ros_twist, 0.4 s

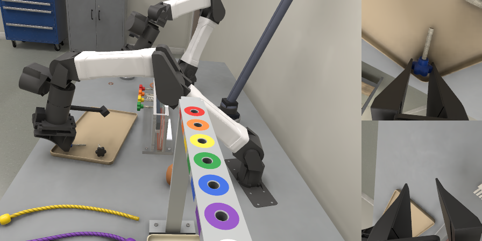R 340 -286 126, 44 -3 -90, -85 -34 -40, 42. L 545 96 20, 27 -9 -96, -19 97 -15, 28. Camera 471 832 510, -29 -83 -48, -96 28 11

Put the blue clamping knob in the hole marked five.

right_twist: {linear: {x: 0.000, y: 0.000, z: 0.000}, angular: {x: 0.00, y: 0.00, z: 0.00}}
right_gripper: {position: 0.042}
left_twist: {linear: {x: -0.044, y: 0.007, z: 0.036}, angular: {x: 0.05, y: 0.11, z: -0.04}}
left_gripper: {position: 0.018}
